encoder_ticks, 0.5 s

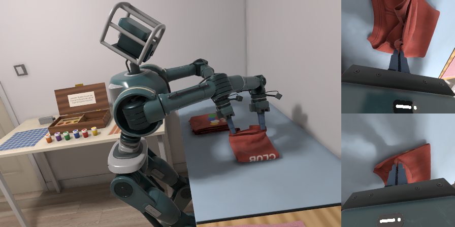R joints 98 -12 -122 42 -72 89 50, 559 -13 878, 0 -33 -95, -2 -95 33, 4. L joints 91 26 -99 112 -105 62 92, 423 -13 877, 21 -32 -92, 0 -95 33, 4. Torso joints 339. Base. Camera 207 -964 1408, -6 92 -39, 99 0 -15
3161,1912,661,2526,1231,3057,2619,4,3080,2344,919,3320,852,2756,3093,4,339,0,0,2048

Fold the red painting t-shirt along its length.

3061,1811,664,2342,1163,3086,2569,0,3026,2404,896,3339,790,2690,3075,0,340,0,0,2048
